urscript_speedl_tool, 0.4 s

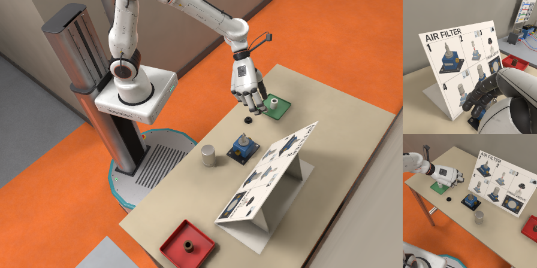R 162 932 842, 43 90 -12, -25 0 -97, 52, tips 22 30 176, 34 103 178, 9 103 178, -14 57 94, -31 56 84. Base. Camera 1103, -7 80 60, 100 9 0

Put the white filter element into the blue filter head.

speedl(in_tool([0.041, -0.212, 0.065, 0.15, 0.08, -0.31]), a=5)
rq_move(158)
set_thumb([0.000, 0.000, 0.000])
set_index([0.000, 0.000, 0.000])
set_middle([0.000, 0.000, 0.000])
set_ring([0.000, 0.000, 0.000])
set_little([0.000, 0.000, 0.000])
set_base([0.000, 0.000, 0.000])
